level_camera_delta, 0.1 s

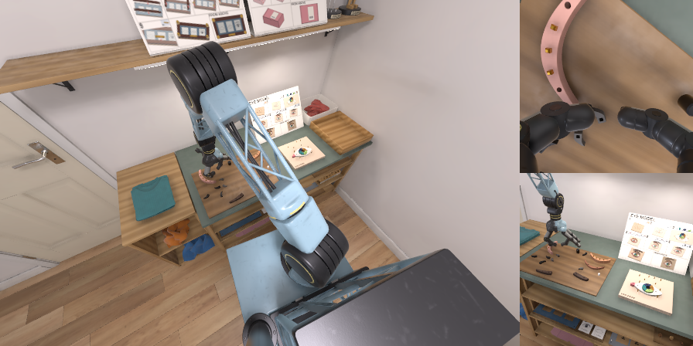R -264 838 628, -1 100 1, 49 0 87, 22, tips 0 -24 158, 30 125 157, 0 22 160, -30 124 157. Camera 904, 0 81 59, 100 0 0

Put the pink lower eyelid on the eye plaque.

R446500483499515500501t500500500i500500500m500500500r500500500
